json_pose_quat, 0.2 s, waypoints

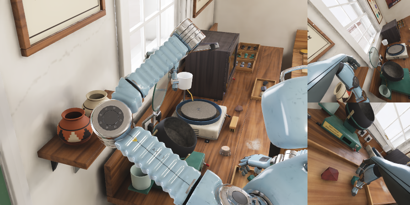R 565 -366 31, 3 -12 -99, 96 29 0, 57, tips 16 52 128, 25 126 127, 6 126 127, -11 127 122, -27 130 106. L 533 90 629, 0 0 -100, -100 0 0, 108, tips 16 -23 126, 25 -155 127, 6 -155 127, -11 -156 122, -28 -156 103. Camera -360 528 1091, 80 -36 -49, -41 -91 -1
{"right": {"position": [0.565, -0.366, 0.031], "rotation": [0.048, 0.593, 0.803, -0.036], "gripper": 0.057, "thumb": [0.016, 0.052, 0.128], "index": [0.025, 0.126, 0.127], "middle": [0.006, 0.126, 0.127], "ring": [-0.011, 0.127, 0.122], "little": [-0.027, 0.130, 0.106]}, "left": {"position": [0.533, 0.090, 0.629], "rotation": [0.000, 0.707, -0.707, 0.000], "gripper": 0.108, "thumb": [0.016, -0.023, 0.126], "index": [0.025, -0.155, 0.127], "middle": [0.006, -0.155, 0.127], "ring": [-0.011, -0.156, 0.122], "little": [-0.028, -0.156, 0.103]}}

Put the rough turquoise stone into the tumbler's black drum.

{"right": {"position": [0.566, -0.367, 0.027], "rotation": [0.049, 0.594, 0.802, -0.037], "gripper": 0.049, "thumb": [0.016, 0.057, 0.128], "index": [0.025, 0.121, 0.127], "middle": [0.006, 0.121, 0.127], "ring": [-0.011, 0.122, 0.122], "little": [-0.027, 0.126, 0.106]}}
